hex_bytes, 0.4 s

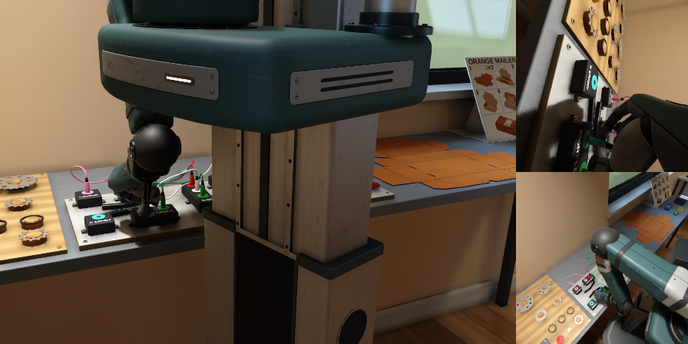R -215 374 962, 24 73 64, -92 -5 40, 0, tips 17 36 107, 20 55 107, 7 45 63. Base. Camera 426, 1 31 95, 100 -2 0

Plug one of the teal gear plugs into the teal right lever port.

7BD7F879DA37C28AC9F127F878C8257E687082B800800800800800800
